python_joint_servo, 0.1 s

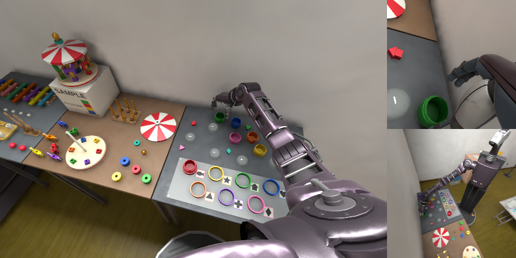R joints 29 34 -14 67 49 -57 -20, 573 -317 76, 0 1 -100, 96 26 0, 67, tips 13 -1 104, 20 79 106, 6 79 105, -9 34 55, -18 33 49. Torso joints 717. Base. Head -20 54. Camera 120 -28 678, 55 -20 -81, -34 -94 0
arm.servo_j([0.514, 0.598, -0.252, 1.172, 0.855, -1.003, -0.352])
arm.gripper.move(0.067)
arm.move_thumb(0.013, -0.001, 0.104)
arm.move_index(0.020, 0.079, 0.106)
arm.move_middle(0.006, 0.079, 0.105)
arm.move_ring(-0.009, 0.034, 0.055)
arm.move_little(-0.018, 0.033, 0.049)
torso.move(0.717)
base.move(0.000, 0.000, 0.000)
head.move(-0.352, 0.949)

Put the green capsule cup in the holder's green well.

arm.servo_j([0.537, 0.592, -0.255, 1.122, 0.864, -0.987, -0.385])
arm.move_middle(0.005, 0.079, 0.105)
head.move(-0.350, 0.947)
